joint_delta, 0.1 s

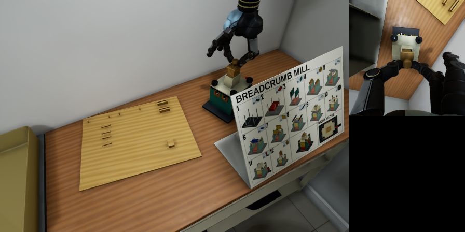R joints 2 34 -15 104 15 41 -43, 705 -152 233, 4 2 -100, 95 29 5, 18, tips 0 -21 176, 30 98 175, 0 20 178, -30 95 176. Torso joints 627. Base. Camera 220 311 653, 62 -25 -74, -45 -89 -8

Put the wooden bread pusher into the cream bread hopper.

R505512507503503485492485t500514495i500500500m500478491r500500500 B500500500
